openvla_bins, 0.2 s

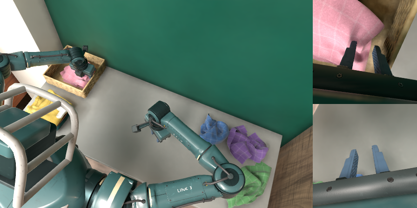R 1 129 1040, -4 48 87, -55 -74 38, 30. L -353 -146 1310, -3 31 95, 92 38 -10, 33. Base. Camera 1911, 5 -48 -88

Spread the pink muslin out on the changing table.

128 128 128 128 128 128 69 128 121 113 128 130 128 81 128 128 128
